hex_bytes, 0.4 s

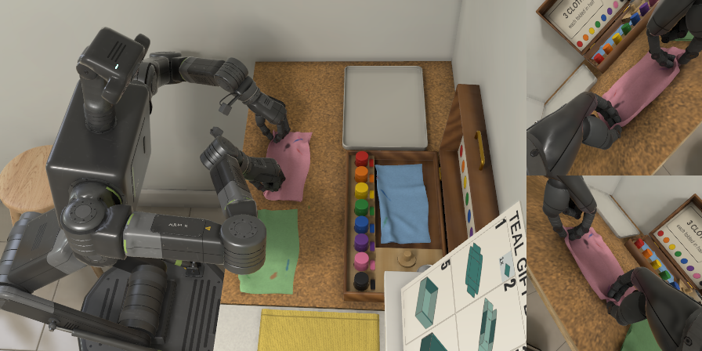R -108 1418 1140, 3 100 0, 94 -3 33, 6, tips 16 39 122, 23 60 124, 6 60 123, -10 40 63, -21 40 57. L -89 1419 1320, 2 100 -1, -94 2 34, 1, tips 16 -41 122, 23 -57 124, 6 -57 124, -10 -40 63, -21 -39 57. Base. Camera 1433, -6 77 64, 100 8 0

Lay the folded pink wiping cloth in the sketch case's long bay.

800800800800800800FFF8008008008067F380C8008008008057FB7D180A80E7EC800800800800800800F437F983781D80E7ED80F8007EF80E8027F47D07F87E87D2800800800
